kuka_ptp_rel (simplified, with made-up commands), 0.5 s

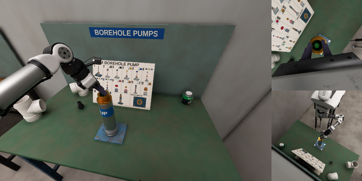R joints -97 107 69 105 50 80 35, 649 204 349, 33 -38 -86, -76 -64 0, 32. Torso joints 687. Base. Head 5 36. Camera 257 8 648, 80 7 -59, 9 -100 0

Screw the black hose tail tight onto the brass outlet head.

PTP_REL {A1 -5.79, A2 1.60, A3 -1.86, A4 -0.12, A5 -0.06, A6 -0.16, A7 -4.86}
GRIP(50.1)
